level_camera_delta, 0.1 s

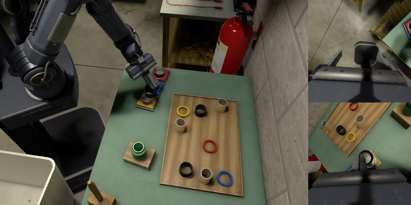R -11 746 644, 46 84 -28, -77 23 -59, 2. L -227 627 1044, 0 100 0, 43 0 -90, 110. Base. Camera 870, 0 80 60, 100 1 0

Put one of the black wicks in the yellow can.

R486515507502500498498 L500500500500500500500 B500500500
